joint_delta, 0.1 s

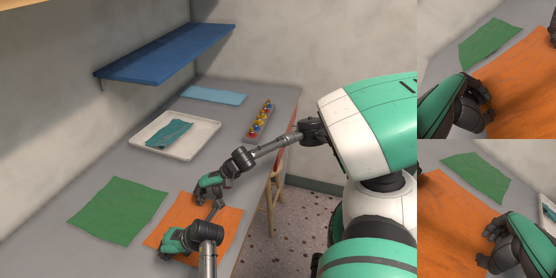R joints 68 51 -64 122 38 -75 65, 526 -109 15, 2 11 -99, 100 5 3, 32, tips 16 24 124, 21 72 126, 4 70 125, -13 72 122, -28 75 109. L joints 68 48 -65 122 35 -76 66, 525 89 14, 4 -11 -99, -100 7 -4, 17, tips 16 -34 122, 21 -66 124, 4 -66 124, -13 -70 122, -27 -72 110. Torso joints 151. Base. Camera 213 526 760, 35 -75 -56, -92 -40 -5

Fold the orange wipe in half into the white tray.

R498501499500497502501489t501512497i500493499m500499500r500494500l500494500 L499500498501494501501514t499511503i500497501m500494503r500500500 B500500500
